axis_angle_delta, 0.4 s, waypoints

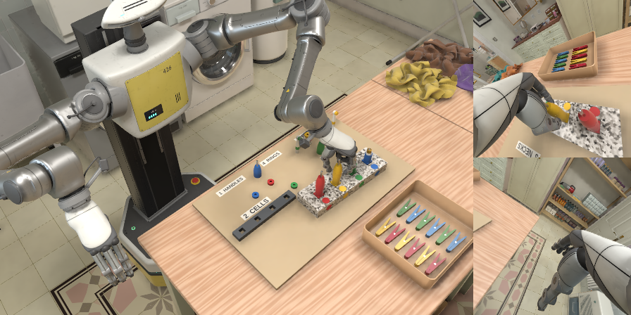R 553 -454 249, 0 0 -100, 98 -17 0, 104, tips 9 -10 133, 25 112 135, 7 113 135, -11 113 131. L 709 187 108, 0 -2 -100, -83 -55 1, 18, tips 15 -27 134, 16 -75 135, 7 -47 76, -11 -44 68. Base. Camera 1128 -572 1076, -51 45 -73, 70 71 -6

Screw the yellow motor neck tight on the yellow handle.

right position: 0.0 0.0 0.0; rotation: 0.93 0.23 0.28 0.1
left position: 0.0 0.1 0.0; rotation: 0.01 0.01 1.00 49.1; gripper: 1.9; thumb: 0.0 0.0 0.0; index: 0.0 0.0 0.0; middle: 0.0 0.0 0.2; ring: 0.0 0.0 0.2
base: 0.0 0.0 0.0
